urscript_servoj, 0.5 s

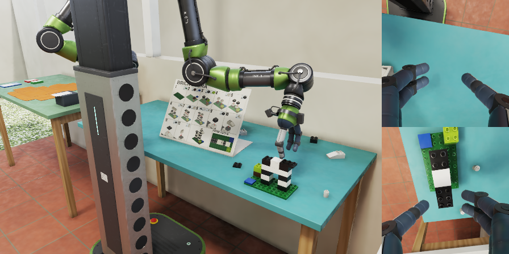R joints 70 2 93 -37 -105 -77, 152 -600 153, 4 -2 -100, 100 0 4, 50, tips 0 -34 145, 12 33 147, -12 33 147. L joints -21 -50 127 -36 -96 -62, 130 270 153, -1 0 -100, -8 100 0, 50, tips 0 34 145, 12 -33 146, -12 -33 146. Torso joints 777. Base. Camera -718 -1000 581, 68 65 -35, 68 -73 -2
servoj([1.2275, 0.0411, 1.6181, -0.6474, -1.8325, -1.3387]) # right
rq_move(155) # right
set_thumb([0.000, -0.034, 0.145]) # right
set_index([0.012, 0.033, 0.147]) # right
set_middle([-0.012, 0.033, 0.147]) # right
servoj([-0.3648, -0.8751, 2.2190, -0.6236, -1.6711, -1.0902]) # left
rq_move(155) # left
set_thumb([0.000, 0.034, 0.145]) # left
set_index([0.012, -0.033, 0.146]) # left
set_middle([-0.012, -0.033, 0.146]) # left
set_torso([0.777])
set_base([0.000, 0.000, 0.0000])

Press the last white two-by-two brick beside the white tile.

servoj([0.9431, 0.0098, 1.6187, -0.6252, -1.8971, -1.2083]) # right
rq_move(154) # right
set_middle([-0.012, 0.033, 0.146]) # right
servoj([-0.3677, -0.8749, 2.2187, -0.6228, -1.6726, -1.0878]) # left
set_index([0.012, -0.033, 0.147]) # left
set_middle([-0.012, -0.033, 0.147]) # left
set_base([0.000, 0.000, 0.0001])
